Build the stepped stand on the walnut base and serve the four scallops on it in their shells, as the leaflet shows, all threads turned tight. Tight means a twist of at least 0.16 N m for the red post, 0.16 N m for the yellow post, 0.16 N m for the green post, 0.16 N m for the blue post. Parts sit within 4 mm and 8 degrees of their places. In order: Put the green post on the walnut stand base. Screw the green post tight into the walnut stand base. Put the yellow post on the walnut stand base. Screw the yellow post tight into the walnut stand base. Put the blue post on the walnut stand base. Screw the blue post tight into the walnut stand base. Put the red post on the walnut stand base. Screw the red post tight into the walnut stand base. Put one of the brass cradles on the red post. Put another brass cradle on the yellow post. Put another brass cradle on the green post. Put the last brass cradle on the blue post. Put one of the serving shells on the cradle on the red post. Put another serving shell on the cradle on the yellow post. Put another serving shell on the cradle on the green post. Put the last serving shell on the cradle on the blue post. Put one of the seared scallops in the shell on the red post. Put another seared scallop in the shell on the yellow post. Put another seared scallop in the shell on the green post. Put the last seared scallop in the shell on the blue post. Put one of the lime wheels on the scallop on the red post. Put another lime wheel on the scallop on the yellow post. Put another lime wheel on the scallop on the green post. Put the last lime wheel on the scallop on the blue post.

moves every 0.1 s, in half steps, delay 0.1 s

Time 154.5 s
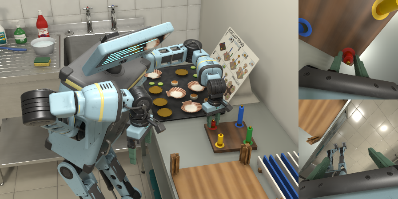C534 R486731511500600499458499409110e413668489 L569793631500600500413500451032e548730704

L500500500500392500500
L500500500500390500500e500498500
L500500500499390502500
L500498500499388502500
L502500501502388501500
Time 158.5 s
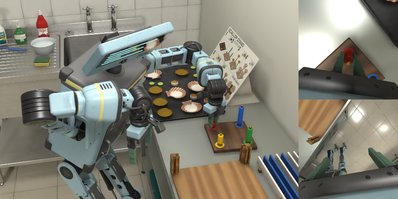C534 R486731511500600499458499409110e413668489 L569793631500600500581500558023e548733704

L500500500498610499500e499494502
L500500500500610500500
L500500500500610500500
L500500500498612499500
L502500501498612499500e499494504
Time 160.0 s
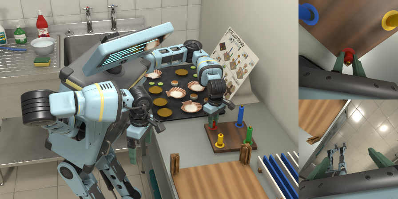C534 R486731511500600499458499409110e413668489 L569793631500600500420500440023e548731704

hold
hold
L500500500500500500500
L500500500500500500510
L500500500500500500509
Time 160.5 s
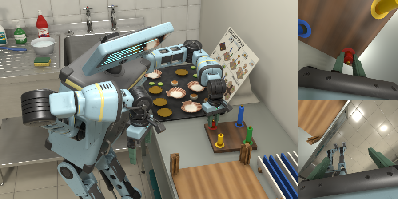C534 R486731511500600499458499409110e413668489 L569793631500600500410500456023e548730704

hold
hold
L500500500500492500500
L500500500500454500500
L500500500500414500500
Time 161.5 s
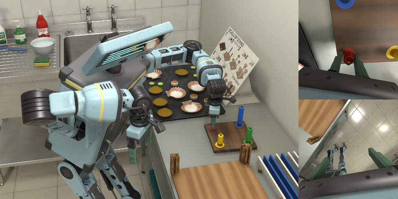C534 R486732511500600499458499409110e413667489 L569793631500600500495500400032e547731704

L500500500500390500500
L500498500500388500500
L500500500500390503500e500498500
L500500500500390503500
L500500500500390500500
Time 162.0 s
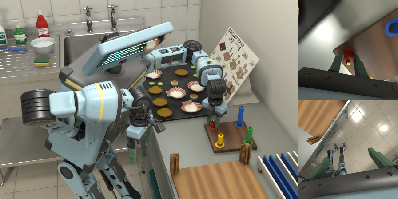C534 R486731511500600499458499409110e413668489 L569793631500600500584500445032e547732704

L499502502500390500500
L500500500500388500500e500500500
L500500500502388501500
L500500500502388501500
L500500500500390500500
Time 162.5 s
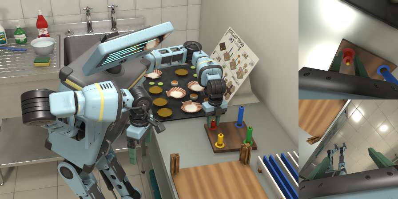C534 R486731511500600499458499409110e413667489 L569793631500600500594500535032e547732704

L500500500500390500500e499498504
L500500500500390500500
L498498499500390500500
L498498499499388502500
L500500500499390502500e499498502
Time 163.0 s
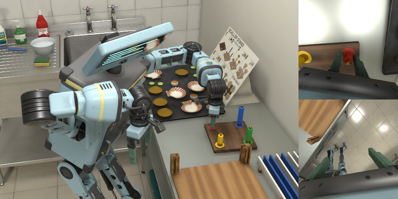C534 R486731511500600499458499409110e413668489 L569793631500600500508500600032e547733704

L502502501500388500500
L501500498500396500500
L500502500500434500500
L500500500
L500500500500498500500
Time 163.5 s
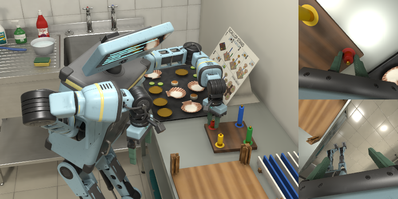C534 R486731511500600499458499409110e413668489 L569793631500600500433500574032e547734704

L500500500500500500481
hold
hold
hold
L500500500500508500500
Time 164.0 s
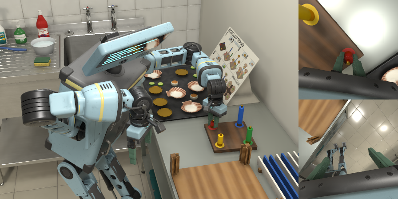C534 R486731511500600499458499409110e413668489 L569793631500600500433500574023e547734704

L500500500500546500500
L500500500500588500500e501494498
L500500500500608500500
L500500500500610500500
L500500500500610500500
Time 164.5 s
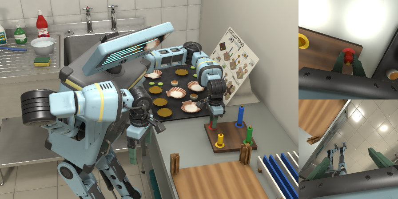C534 R486731511500600499458499409110e413668489 L569793631500600500492500600023e547733704

L500500500500610500500e500492503
L500500500498610499500
L500500500498612499500
L500500500498612499500
L500500500498612499500e500494500
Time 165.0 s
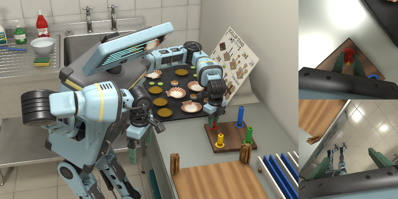C534 R486731511500600499458499409110e413668489 L569793631500600500582500558023e547733704

L500500500500610500500
L500500500500612500500
L500500500498612499500
L500500500498612499500e499494502
L500500500500610500500
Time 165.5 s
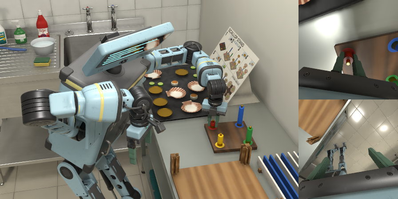C534 R486731511500600499458499409110e413668489 L569793631500600500591500458023e547732704

L500500500500610500500
L502500501498610499500
L502500501498610499500e500496500
L500500500498612499500
L500500500498612499500
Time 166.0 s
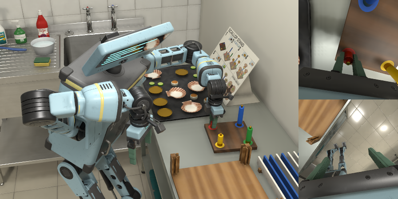C534 R486732511500600499458499409110e413668489 L569793631499600500511500401023e548731704

L500500500498610499500e499494502
L500500500498610499500
L500500500498612499500
L500500500498604499500
L500500500498564499500
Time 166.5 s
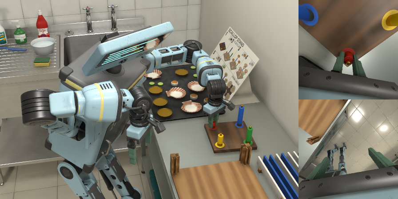C534 R486731511500600499458499409110e413667489 L569793631500600500420500440023e548731704

L500500500500524500500
hold
hold
L500500500500498500510
L500500500500498500509
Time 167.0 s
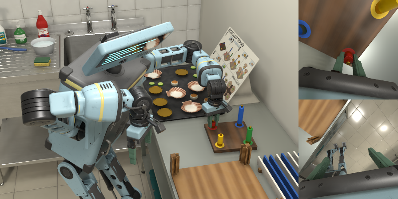C534 R486731511500600499458499409110e413667489 L569793631500600500410500457023e548731704

hold
hold
L500500500500494500500
L500500500500458500500e501494498
L500500500500420500500
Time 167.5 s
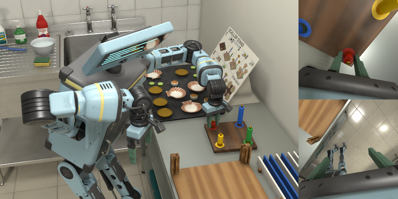C534 R486731511500600499458499409110e413667489 L569793631500600500413500452032e548731704

L500498500500402500500
L499500502500398500500
L502500501500396500500e500498500
L500500500499398502500
L500500500500398500500
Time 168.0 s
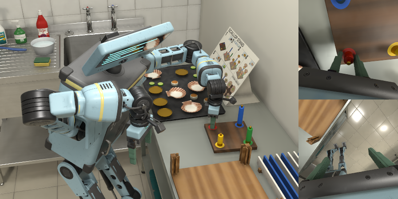C534 R486731511500600499458499409110e413668489 L569793631500600500486500401032e547731704

L500500500500398500500
L500500500500398500500e501500498
L500500500502398501500
L500500500500400500500
L500500500500400500500
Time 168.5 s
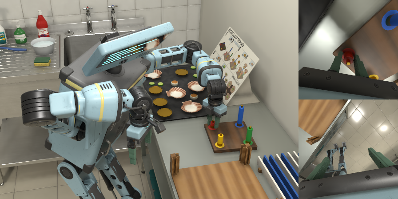C534 R486731511500600499458499409110e413668489 L569793631500600501573500432032e548732704

L500500500499396502500e500498500
L500500500499398502500
L500500500500398500500
L500500500502398501500
L500500500502398501500e501498498
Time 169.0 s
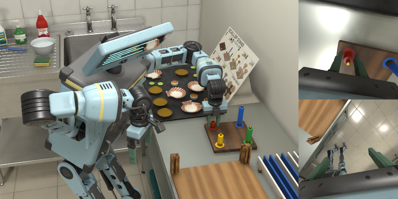C534 R486731511500600499458499409110e413668489 L569793631500600500598500520032e547732704

L500500500500396500500
L500500500500398500500
L500500500500398500500
L500500500500398500500e500500500
L498500499500398500500
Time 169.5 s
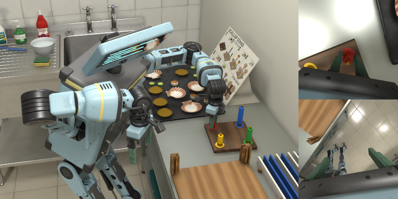C534 R486731511500600499458499409110e413668489 L569793631500600501539499592032e547733704

L500500500500396500500
L500500500499404502500
L500500500499442502500
L500500500500480500500
hold
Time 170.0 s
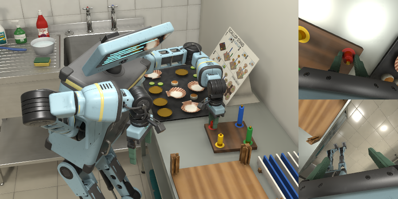C534 R486731511500600499458499409110e413668489 L569793631499600500466500594032e547734704

L500500500500500500481
hold
hold
hold
L500500500500508500500
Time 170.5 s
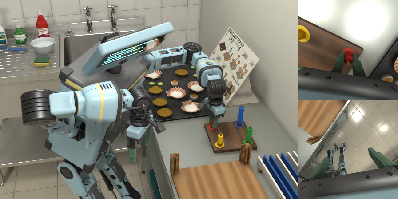C534 R486731511500600499458499409110e413668489 L569793631500600500466500594023e547734704

L500500500500546500500e501492498
L500500500500588500500
L500500500500608500500
L500500500500610500500
L500500500498610499500e500494500
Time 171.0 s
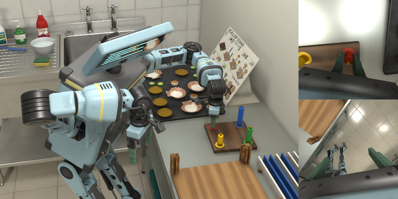C534 R486731511500600499458499409110e413668489 L569793631499600501529500596023e547733704

L500500500498612499500
L500500500500610500500
L500500500500612500500
L500500500498612499500e499492504
L500500500498610499500
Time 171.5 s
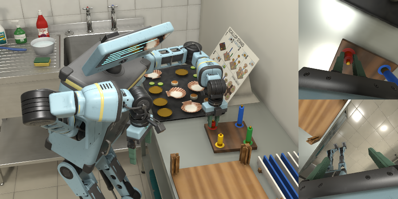C534 R486731511500600499458499409110e413668489 L569793631500600501594500533023e547733704

L500500500500610500500
L500500500500610500500
L500500500498612499500e499494502
L500500500498612499500
L500500500500612500500
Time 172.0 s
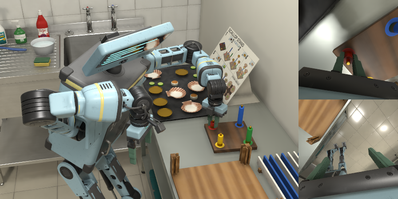C534 R486731511500600499458499409110e413668489 L569793631500600500569500428023e548732704

L500500500500610500500
L500500500498610499500e499496502
L500500500498608499500
L500500500498594499500
L500500500498580499500
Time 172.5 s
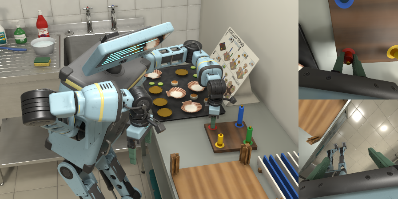C534 R486731511500600499458499409110e413668489 L569793631500600500475500403023e548731704

L500500500500568500500
L500500500500558500500e501494498
L500500500500548500500
L500500500500540500500
L500500500500532500500
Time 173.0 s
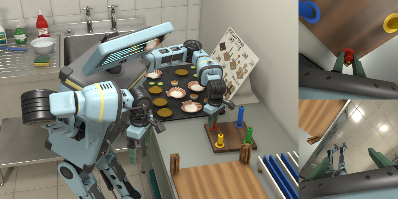C534 R486731511500600499458499409110e413668489 L569793631500600500427500431023e548731704

L500500500500526500500
L500500500500518500500
hold
L500500500500506500500
L500500500500506500500
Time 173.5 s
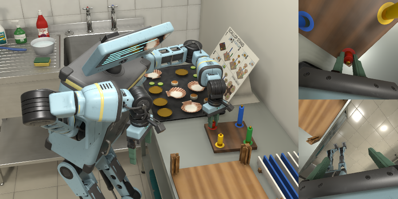C534 R486731511500600499458499409110e413668489 L569793631500600501417500444023e548731704

L500500500500506500500
hold
hold
L500500500500502500510
L500500500500502500509
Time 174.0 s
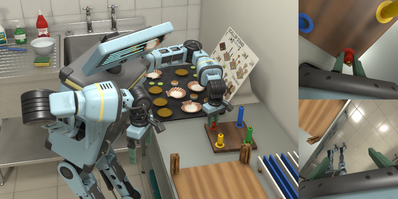C534 R486731511500600499458499409110e413668489 L569793631500600501415500447024e548731703

hold
hold
L500500500498494499500
L500500500500456500500
L502500501499414502500e500498500
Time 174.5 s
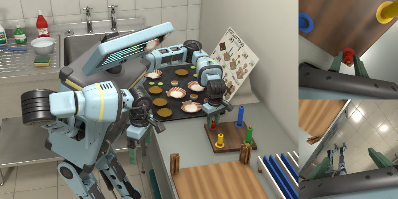C534 R486731511500600499458499409110e413668489 L569793631500600500418500443032e548731704

L500500500500394500500
L500500500500398500500
L500500500500436500500
L502500501500476500500
hold
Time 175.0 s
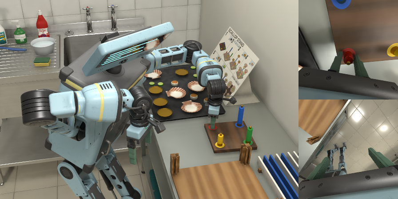C534 R486731511500600499458499409110e413668489 L569793631500600500480500402032e547731704

L500502500500500500481
hold
hold
hold
L499500502500502500500
L499500502500510500500
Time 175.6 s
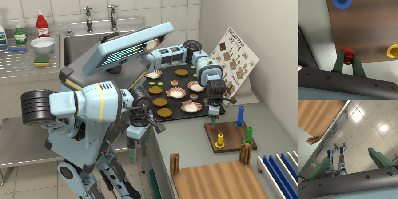C534 R486731511500600499458499409110e413668489 L569794631500600500480500402023e547732704

L499500502500518500500
L499500502500522500500
L499500502500522500500
L500500500500522500500
L500500500500522500500
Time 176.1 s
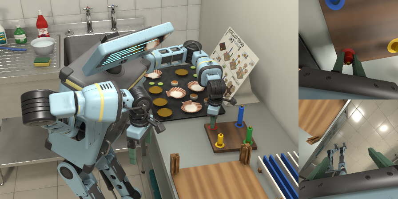C534 R486731511500600499458499409110e413668489 L569794631500600500467500405023e547732704

L500500500500518500500e501492498
L499500502500512500500
L500500500500508500500
L500500500500508500500
L500500500500508500500
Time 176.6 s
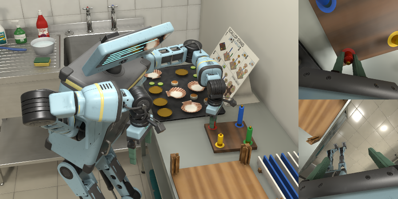C534 R486731511500600499458499409110e413668489 L569794631500600500455500410023e548731704

L500500500500508500500
hold
hold
L500500500500502500510
hold
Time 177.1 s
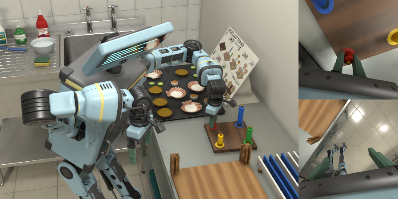C534 R486731511500600499458499409110e413668489 L569794631500600500452500412023e548731704

hold
hold
hold
hold
L500484500
L500466500
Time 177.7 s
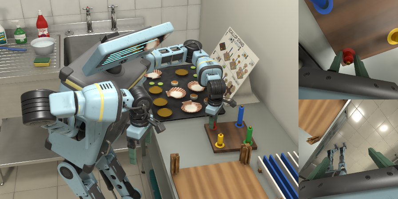C534 R486731511500600499458499409110e413668489 L569794631500600500451500413033e548731704

L500450500
L498446506500500500540
L487444528500504500540
L473448550499510502540
L464460570499516502534
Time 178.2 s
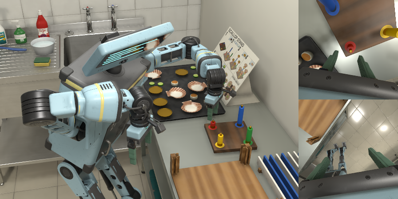C534 R486732511500600499458499409110e413668489 L568781633500600500450500413055e546727707

L458474581500520500500
L456486584500520500500
L459496579500518500500
L469510559
L480520537502504501500
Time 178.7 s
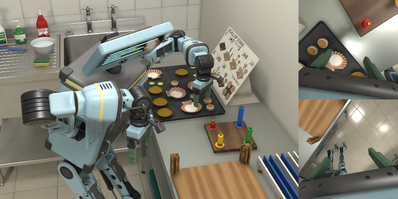C534 R486731511500600499458499409110e413668489 L556775656501600499436500424089e529726725

L491516519
hold
L500502500
hold
B500500501
B500498507
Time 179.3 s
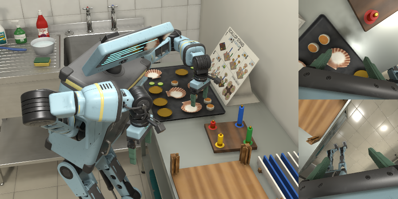C534 R486731511500600499458499409110e413668489 L554777659500600500435500424089e524726729

B501494518
B502489532
B503484545
B504481555
B505478564
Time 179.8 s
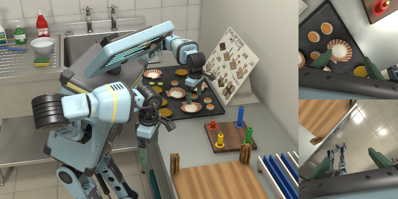C534 R495731512500600499469499405110e422668483 L547777666500600500444500417089e512726732

B506477570
B506476573
B506475576
B506475574
B505477569
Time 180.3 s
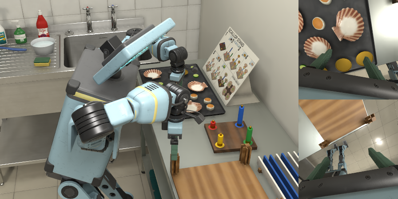C534 R518731517500600499496499400110e455668470 L526777680500600500468500405089e475726734

B505479563
B504482555
B503485544
B502489532
B501494519
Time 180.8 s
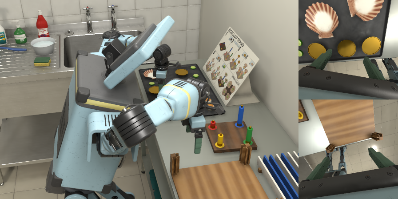C534 R534732526500600499517499401110e484668466 L507777686500600500489500401089e445726728

hold
hold
hold
hold
hold
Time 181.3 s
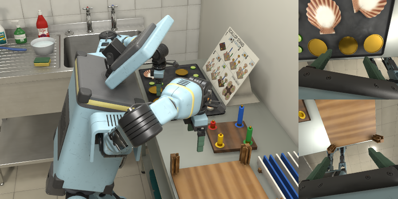C534 R535731527501600499518499402110e488668466 L505777687500600500491500400089e440726727

L500516500500504500500
L502534501500508500500
L504548501500512500500
L504554501500514500500
L503546500500510500500
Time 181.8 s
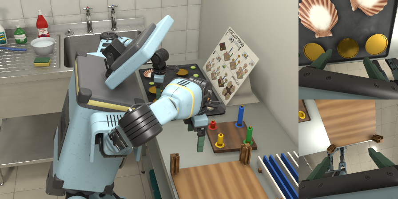C534 R535731527501600499519499402110e488668466 L506785687500600500484500401089e441728727

L503534500
L502520501
hold
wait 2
L500502500
L500506500
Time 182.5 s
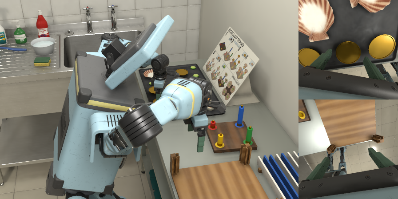C534 R535731527501600499519499402110e488668466 L506792687500600500481500402089e442729727

L500510500
L500512500
L500512500
L500512500
L501510498
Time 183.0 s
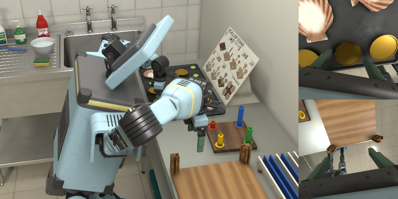C534 R535731527501600499519499402110e488668466 L506794687500600500481500402089e442730727

L501510498
L500512500
L499512502
hold
L500502500
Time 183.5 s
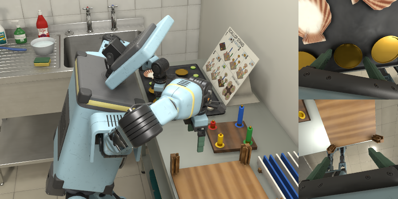C534 R535731527501600499519499402110e488668466 L506797687500600500481500402089e442730727

L500500500500500497492
hold
L500500500500500500492
L500500500500500500492
L500500500500500500492
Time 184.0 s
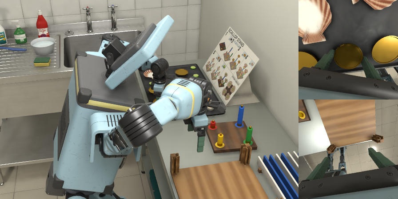C534 R535731527501600499519499402110e488668466 L506798687501600500481500402076e442730727

hold
hold
hold
L501478498
L506458492
L528452471
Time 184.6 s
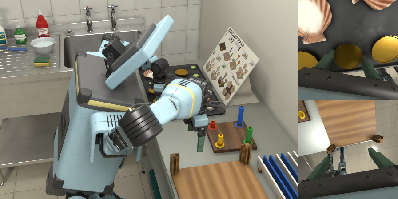C534 R535731527501600499519499402110e488668466 L506796687501600500481500402074e442730727

L551454448500496503500
L568462433500492503500e608494485
L577472425500488500500e615492475
L577478422500486500500e614494466
L575482421500486500500e609496459
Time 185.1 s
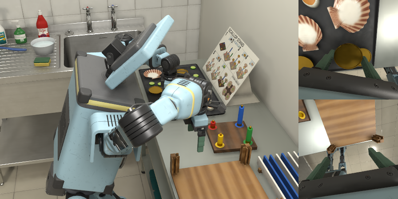C534 R535731527501600499518499402110e488667466 L521785673500600500486500401074e463729724

L578482421498486499500e603496451
L579482422500486497500e598494443
L578486421501486498500e593494437
L574488423500488500500e584494432
L577488422498490499500e579494426
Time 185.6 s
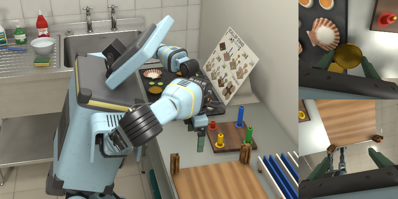C534 R535732527500600499518499402110e488668466 L542781651500600500500500400074e492728709

L574498425500492500500e571498426
L562502439501494498500
L545502456
L524502478
hold
